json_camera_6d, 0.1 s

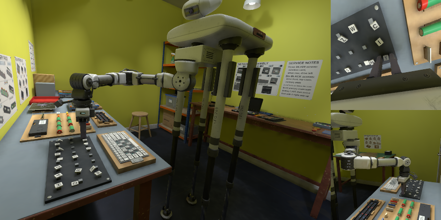R -353 104 645, -8 98 20, -47 -21 85, 22. Base. Camera 284, 8 -98 -21
{"arm": {"position": [-0.353, 0.104, 0.645], "rotation": [-0.877, 0.029, -0.480, -0.474, -0.215, 0.854], "gripper": 0.022}, "base": [0.000, 0.000, 0.000]}

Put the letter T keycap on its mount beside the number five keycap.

{"arm": {"position": [-0.353, 0.105, 0.645], "rotation": [-0.877, 0.030, -0.479, -0.474, -0.215, 0.854], "gripper": 0.010}, "base": [0.000, 0.000, 0.000]}
